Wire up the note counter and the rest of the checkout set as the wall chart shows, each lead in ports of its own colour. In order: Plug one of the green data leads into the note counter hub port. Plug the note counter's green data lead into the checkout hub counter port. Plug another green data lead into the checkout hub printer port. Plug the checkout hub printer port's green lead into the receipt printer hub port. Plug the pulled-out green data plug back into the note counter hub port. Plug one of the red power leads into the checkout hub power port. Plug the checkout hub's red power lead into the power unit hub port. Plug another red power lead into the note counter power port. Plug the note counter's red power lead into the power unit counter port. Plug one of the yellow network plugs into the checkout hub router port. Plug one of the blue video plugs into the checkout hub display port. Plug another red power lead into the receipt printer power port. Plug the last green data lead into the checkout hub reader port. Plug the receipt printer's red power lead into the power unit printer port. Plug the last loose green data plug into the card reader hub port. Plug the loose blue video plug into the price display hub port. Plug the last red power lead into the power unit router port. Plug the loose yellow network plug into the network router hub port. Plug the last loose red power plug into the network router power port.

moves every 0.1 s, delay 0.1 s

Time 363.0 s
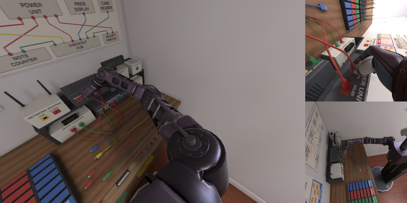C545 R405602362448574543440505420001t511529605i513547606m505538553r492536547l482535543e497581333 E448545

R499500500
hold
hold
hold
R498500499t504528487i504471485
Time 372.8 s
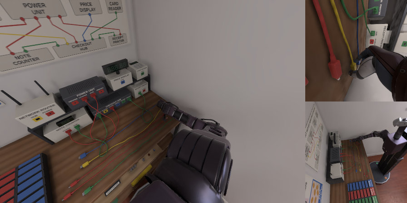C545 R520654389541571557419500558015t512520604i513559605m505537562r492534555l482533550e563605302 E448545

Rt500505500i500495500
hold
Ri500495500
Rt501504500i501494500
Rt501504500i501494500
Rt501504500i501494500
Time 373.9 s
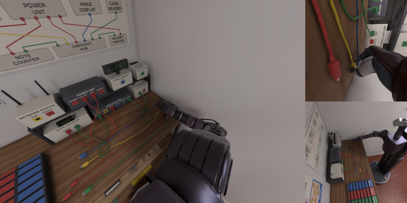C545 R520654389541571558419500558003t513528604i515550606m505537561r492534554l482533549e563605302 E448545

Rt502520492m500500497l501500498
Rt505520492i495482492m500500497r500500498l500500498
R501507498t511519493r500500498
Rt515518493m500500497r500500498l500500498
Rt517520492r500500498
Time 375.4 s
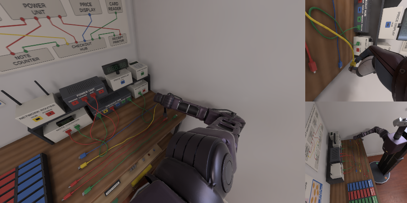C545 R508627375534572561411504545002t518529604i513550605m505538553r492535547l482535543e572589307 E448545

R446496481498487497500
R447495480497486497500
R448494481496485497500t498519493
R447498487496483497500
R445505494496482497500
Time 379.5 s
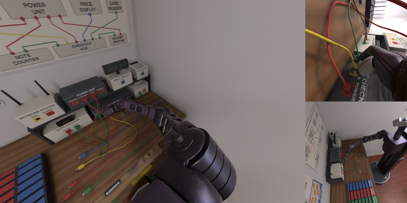C545 R417646364449568553427499432004t512528604i513550605m505538553r491536547l482535543e510602324 E448545

R500499501502498498500
Rt502511497i501490497
Rt502513496i502488496
R500499500501500500500t502515495i502486495
Rt502516494i503483494
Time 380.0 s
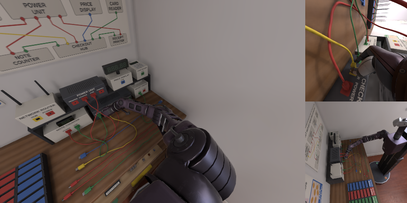C545 R418646364450568553429502430003t513528604i513551606m505538553r491536547l482535543e510602324 E448545

Rt502518493i503481492
R499500500500500500500t503526488i505473487
R498500501t504532484i507468482
R498499503t504532483i507468481
R497499504
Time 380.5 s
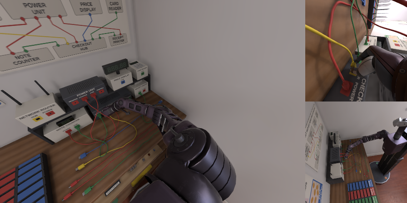C545 R417646364449568554429502430002t513529604i513550605m505538553r491536547l482535543e509602324 E448545

R497500505i507468481
R496500506
R496500507
R496500507
R496500507
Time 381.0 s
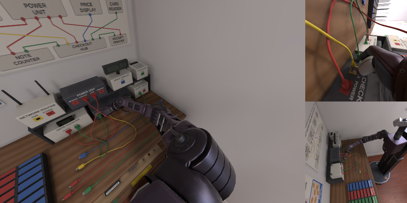C545 R416646366449568553429502429002t514530604i513550605m505538553r491536547l482535543e506601325 E448545

hold
hold
hold
hold
R499500503
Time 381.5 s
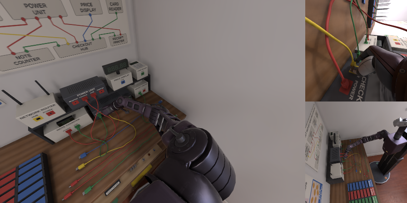C545 R416646367449568553429502429002t515530604i513551606m505538553r491536547l482535543e506601325 E448545

R499500502
R499500501
R498500502
R498500503
R497500505
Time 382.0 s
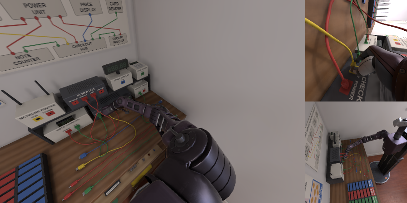C545 R416646366449568553429502430002t514530604i513551605m505538553r491536547l482535543e506601324 E448545

R496500505
R496500505t502530484
R496500504
hold
hold
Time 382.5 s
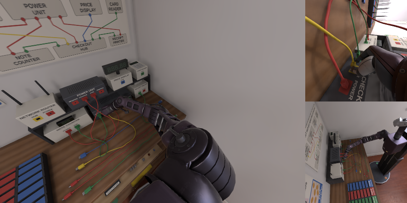C545 R415646367449568553429502429002t515530604i513551605m505538553r491536547l482535543e505601324 E448545

R497500504
hold
hold
R499499502t500516494i503481493
R500499499t499500500i500499500
R501500498t500498500i500502500
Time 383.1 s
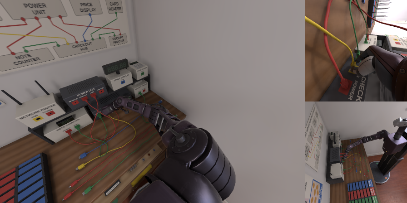C545 R416645366449568554429502430003t515529604i513551606m505538553r491536547l482535543e506601324 E448545

R501500497t500496500i500504500
R501499497t500490500i500509499m500500502r500500501l500500501
R502498496t499488500i500511499m500500503r501497503l500500503
R507492493t499492500i500507499m500500504r500498505l500499503
R514485490t499496500i500502500m500500505r500499503l501498505
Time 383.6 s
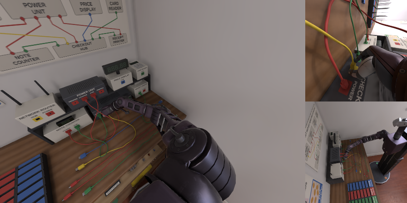C545 R417644365450568554429502430020t514518604i513563605m505538555r492534550l481535545e510601324 E448545

R524479493500503500500m500500505r500500502
R532477498500506500500m500500504r500501503l500499502
R539477505499509499500m500499504l500500501
R542478509499511499500t499500500r500501503l500500501
R544480511499514499500m500500501r500500502
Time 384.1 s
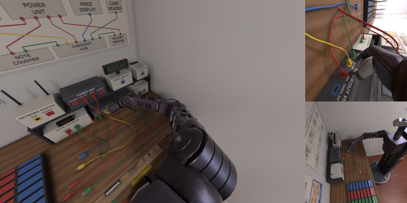C545 R434633365457568559421503439020t513517604i513562605m505537562r492535554l482533549e530595328 E448545

R544481510499516499500m500500501
R540482509498517499500l501500501
R537483508498518500500
R534485507497517502500
R532487507495517503500
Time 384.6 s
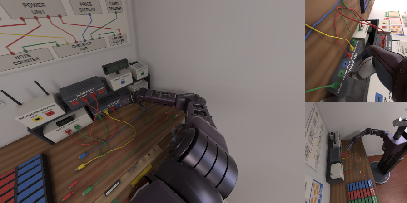C545 R456624371476570567406501466020t513516604i513562605m505537563r492534555l482533550e549586327 E448545

R529487507494517504500
R527488506495517505500e521490493
R524489505495516505500e518493492
R521490505495514504500e515494493
R513494503497508502500e508496496
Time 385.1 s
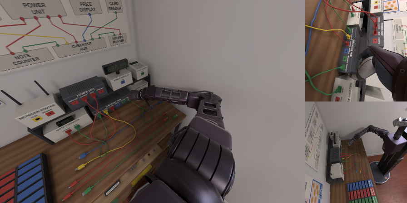C545 R470619374489576565401491494020t513516604i513562605m505537563r492534555l482533550e559581324 E448545

Re503498499
hold
hold
R499499499
hold
B500499505
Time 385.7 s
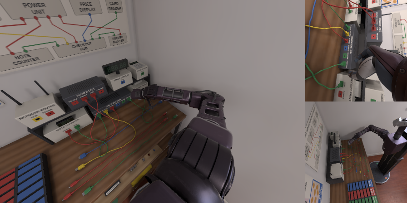C545 R472618374491576564401490497020t513516604i513562605m505537563r492534555l482533550e560580324 E448545

B499495519
B497490537
R500501501500501500500 B497487549
B497487550
B498490539
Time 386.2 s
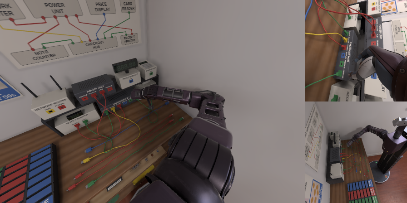C545 R472618375491576564401490498020t513516604i513562605m505537563r492534555l482533550e560580323 E448545

B498495522
hold
hold
hold
R500500500
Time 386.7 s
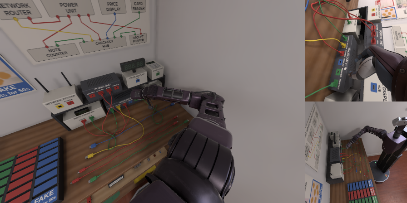C545 R472618375491576564401490498020t513516604i513562605m505537563r492534555l482533550e560581324 E448545

hold
hold
hold
R510502501500505499500
R522506503499510498500
R531509504498515497500
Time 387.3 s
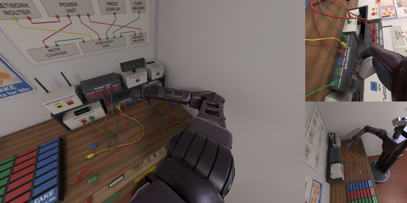C545 R475619375495576564400491502020t513516604i513562605m505537563r492534555l482533550e562581322 E448545

R536510505498517497500
R538510506498519496500
R539510506498519496500
R538511506498519496500
R539512506498519495500
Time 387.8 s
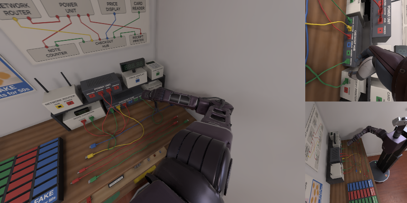C545 R495624378518579559406497533020t513516604i513562605m505537563r492534555l482533550e568586314 E448545

R539512508500519496500
R538512510502519497500
R537514512503519497500
R536515514504519496500
R535515515504519496500
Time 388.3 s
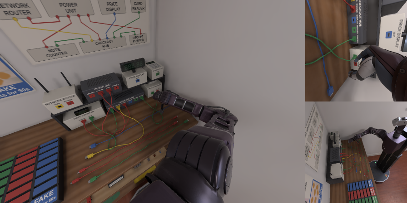C545 R516631383541576550422501562020t512516604i513562605m505537563r492534555l482533550e569594307 E448545

R534515516504519497500
R533515516504518497500
R531514516503516497500
R524511512502510498500
R517508508501505499500
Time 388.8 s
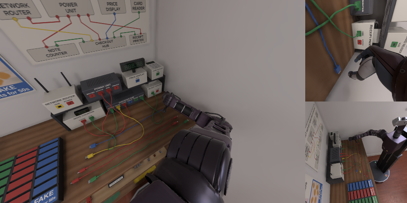C545 R534639391558571539444500583020t512516604i513562605m505537563r492534555l482533550e566600305 E448545

R509504504
hold
hold
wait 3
R498500500
hold
